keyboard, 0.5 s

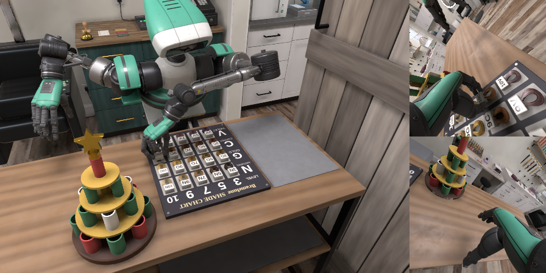R -437 480 708, 0 100 -1, -4 -1 -100, 96, tips 15 -12 123, 21 106 124, 4 106 125, -13 107 122, -28 104 102. L -157 599 716, 5 99 -16, 94 1 35, 23, tips 15 -27 124, 24 -65 125, 6 -65 125, -10 -43 56, -22 -41 51. Base. Camera 1503, 0 60 80, 100 0 0

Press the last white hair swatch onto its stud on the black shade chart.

L> a1 f10 s2 x15 thumb 1 -1 -1
